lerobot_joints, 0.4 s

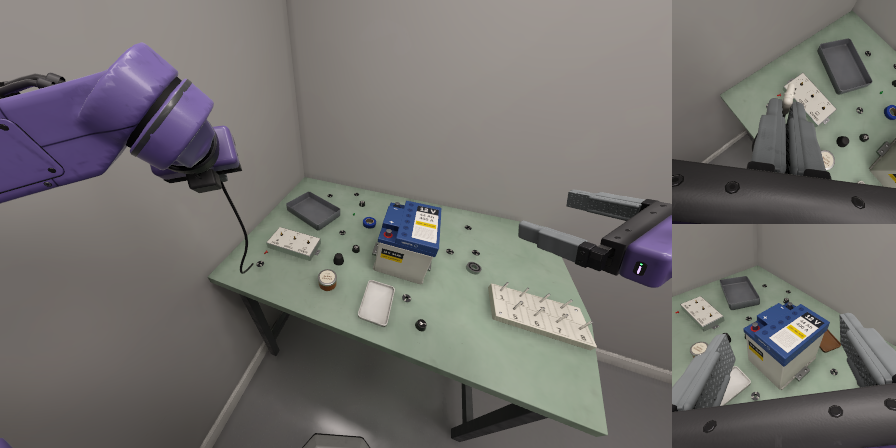R joints 145 113 80 140 78 71 -23, 416 -314 447, 87 39 -31, 47 -84 26, 94. L joints 156 51 67 119 52 115 44, 471 232 472, 69 30 -66, 41 -91 1, 7. Torso joints 792. Base. Camera 133 5 665, 75 4 -66, 6 -100 0
{"right_j1.pos": 145.2, "right_j2.pos": 112.7, "right_j3.pos": 79.7, "right_j4.pos": 140.2, "right_j5.pos": 77.7, "right_j6.pos": 71.0, "right_j7.pos": -23.2, "right_grip.pos": 100, "left_j1.pos": 155.5, "left_j2.pos": 50.7, "left_j3.pos": 67.3, "left_j4.pos": 118.9, "left_j5.pos": 51.8, "left_j6.pos": 114.9, "left_j7.pos": 44.3, "left_grip.pos": 7, "t1.pos": 791.5, "forward.pos": 0.0, "left.pos": 0.0, "turn_left.pos": 0.0}

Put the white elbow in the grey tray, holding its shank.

{"right_j1.pos": 145.1, "right_j2.pos": 112.8, "right_j3.pos": 79.7, "right_j4.pos": 140.3, "right_j5.pos": 77.6, "right_j6.pos": 71.1, "right_j7.pos": -23.2, "right_grip.pos": 100, "left_j1.pos": 155.2, "left_j2.pos": 55.0, "left_j3.pos": 67.9, "left_j4.pos": 119.4, "left_j5.pos": 47.5, "left_j6.pos": 120.2, "left_j7.pos": 39.3, "left_grip.pos": 0, "t1.pos": 792.1, "forward.pos": 0.0, "left.pos": 0.0, "turn_left.pos": 0.0}
